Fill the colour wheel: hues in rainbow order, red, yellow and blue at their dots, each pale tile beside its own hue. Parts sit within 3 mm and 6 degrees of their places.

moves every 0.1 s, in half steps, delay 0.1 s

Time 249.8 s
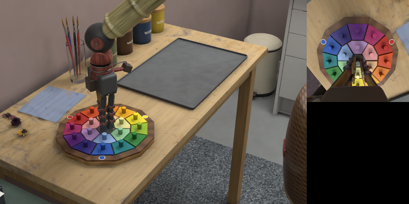C532 R463704549500600500446500584012e549572542

hold
hold
hold
hold
hold
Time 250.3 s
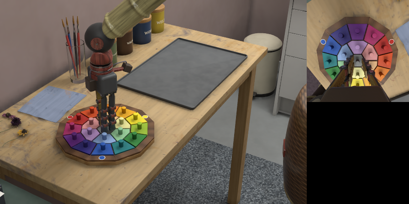C532 R463704549500600500446500584026e549572542

hold
R504490502
R504480502
R504458502
R506440500500500500540
R516426500500500500540
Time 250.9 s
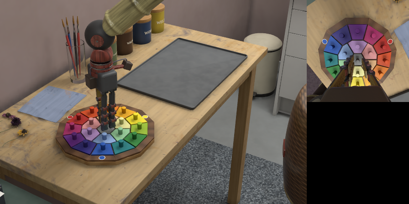C532 R463701549500600500446500584026e550570542

R528424497500500500540
R546424497500500500540
R562424496500500500540
R580426496500500500540
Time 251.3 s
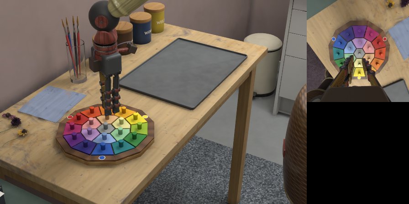C532 R468686548500600500446500584030e558559541

R594428493500500498540
R604446493500500498540
R604466493500500498536
R596484493
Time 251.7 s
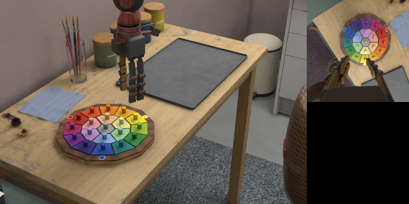C532 R485673547499600501446499584063e574544539

R582492494
R562498496
R546498499
R528498499
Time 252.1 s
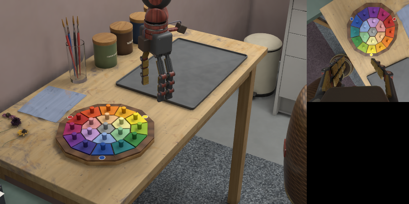C532 R502671545499600501446499584090e586537538

R516498500
hold
hold
R504496502
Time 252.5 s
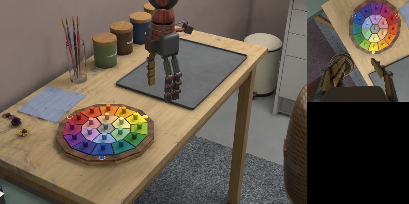C532 R505672545500600501446499584090e588536538

hold
hold
hold
hold
hold
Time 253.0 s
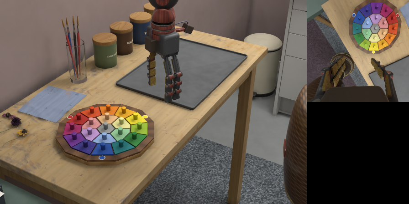C532 R506671545500600501446500584090e588536538

hold
hold
hold
hold
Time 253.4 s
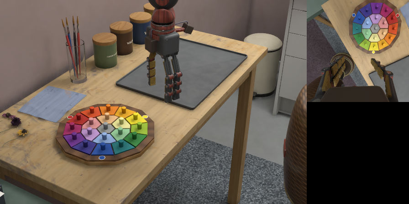C532 R506671545500600501446500584090e588536538

hold
hold
hold
hold
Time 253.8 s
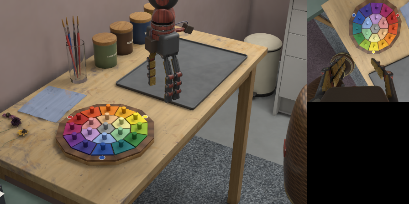C532 R506671545500600501446500584090e588536538

done
